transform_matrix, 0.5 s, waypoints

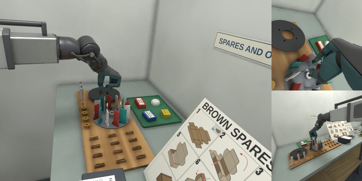R 719 51 979, -2 -1 -100, 95 32 -2, 8, tips 15 28 122, 15 67 123, 6 36 86, -8 31 78, -18 32 70. Base. Camera 439 -605 1335, 49 76 -43, 86 -50 9
matrix: -0.325 0.946 -0.019 0.719 0.946 0.325 -0.008 0.051 -0.002 -0.021 -1.000 0.979; gripper: 0.008; thumb: 0.015 0.028 0.122; index: 0.015 0.067 0.123; middle: 0.006 0.036 0.086; ring: -0.008 0.031 0.078; little: -0.018 0.032 0.070
base: 0.000 0.000 0.000

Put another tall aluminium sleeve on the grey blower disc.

matrix: -0.333 0.942 -0.026 0.650 0.943 0.333 -0.009 0.205 0.000 -0.028 -1.000 0.965; index: 0.016 0.068 0.122; ring: -0.009 0.031 0.077; little: -0.018 0.033 0.070
